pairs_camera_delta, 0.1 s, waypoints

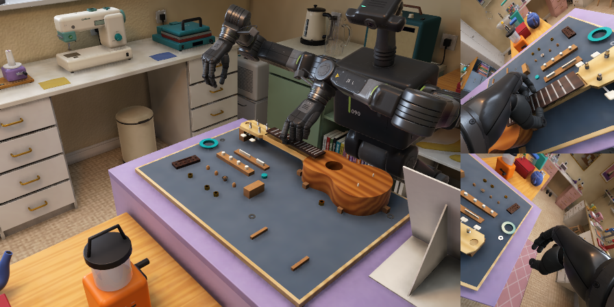R -43 -243 1408, 1 86 51, -76 33 -55, 20, tips 15 29 125, 24 64 126, 6 64 125, -10 40 66, -21 39 60. L 191 -32 1238, -5 85 53, 75 -31 58, 23, tips 16 -20 107, 17 -72 108, 6 -45 63, -10 -43 56, -22 -42 51. Base. Camera 686, -1 -86 -51

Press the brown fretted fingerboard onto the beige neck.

R: position x=-1 y=+0 z=+0 grip=-1 thumb thumb_x=+0 thumb_y=+0 thumb_z=+0 index index_x=+0 index_y=+1 index_z=+0 middle middle_x=+0 middle_y=+0 middle_z=+0 ring ring_x=+0 ring_y=+0 ring_z=-1 little little_x=+0 little_y=+0 little_z=+0 | L: position x=-2 y=+3 z=+2 rotation rx=-0.1 ry=+0.0 rz=+0.0 grip=-16 thumb thumb_x=+0 thumb_y=-14 thumb_z=-5 index index_x=+2 index_y=+14 index_z=-6 middle middle_x=+0 middle_y=+1 middle_z=+1 ring ring_x=+0 ring_y=+0 ring_z=+0 little little_x=+0 little_y=+0 little_z=+0 | base forward=+0 left=+0 turn_left=+0.0
